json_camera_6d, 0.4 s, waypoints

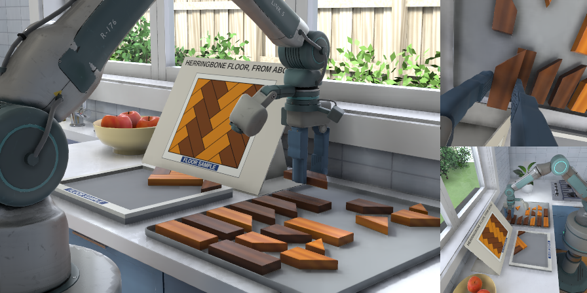R 161 59 1307, 1 98 20, -78 13 -61, 39. Base. Camera 379, -1 -98 -20
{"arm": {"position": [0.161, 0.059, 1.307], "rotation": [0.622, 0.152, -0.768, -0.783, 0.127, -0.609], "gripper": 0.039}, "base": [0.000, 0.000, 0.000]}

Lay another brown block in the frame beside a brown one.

{"arm": {"position": [0.070, 0.062, 1.267], "rotation": [0.353, 0.180, -0.918, -0.936, 0.071, -0.346], "gripper": 0.035}, "base": [0.001, -0.001, 0.000]}
